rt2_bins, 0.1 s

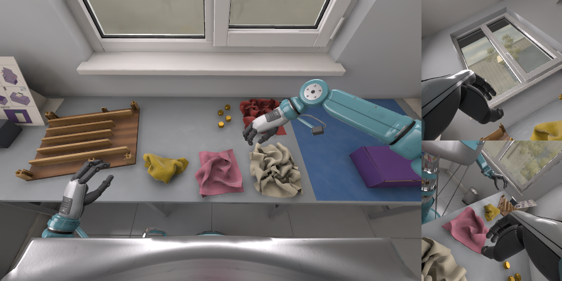R 441 -158 938, -1 11 -99, -11 99 11, 20, tips 15 29 124, 21 64 125, 4 64 125. L 320 315 948, 84 -32 -44, -47 -1 -88, 32, tips 15 -23 124, 21 -70 125, 4 -70 125. Base. Head 0 56. Camera 116 -1 1427, 56 0 -83, 0 -100 0

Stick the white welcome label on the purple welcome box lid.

0 128 128 128 128 128 128 201 128 128 128 128 128 128 128 128 128 128 128 128 128 128 128 170 128 128 128 128 128 128 128 128 128 128 154 128 128 128
